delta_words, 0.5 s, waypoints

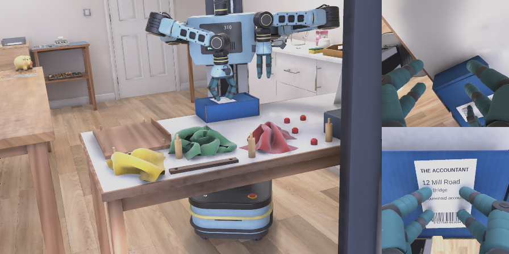R 102 406 1802, 0 100 -1, -96 0 -27, 35, tips 18 -25 131, 19 26 131, -19 25 131, -19 -25 131. L 284 336 1865, -1 100 -1, -21 -2 -98, 56, tips 19 35 131, 19 -36 131, -19 -36 131, -19 36 131. Base. Camera 491, -2 28 96, 100 7 0

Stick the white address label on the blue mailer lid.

R left 9 up 8 away 26 tipaway 0 close 1t500500500i500499500m500500500r500499500 L right 13 up 1 near 13 tipaway 1 cw 2 open 1t500500500i500500500m500500500r500500500 B500500500
